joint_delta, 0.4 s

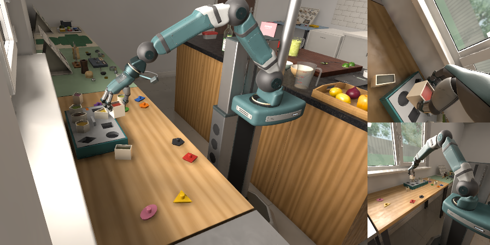R joints 99 31 88 20 -25, -48 -649 192, -27 -6 -96, 18 -98 1, 41, tips 15 19 124, 24 74 126, 6 74 125. Torso joints 635. Base. Camera 890 -837 643, -78 40 -48, 43 90 5

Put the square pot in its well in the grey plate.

R566600420480506485t501516497i499491499m500491498 B500500500
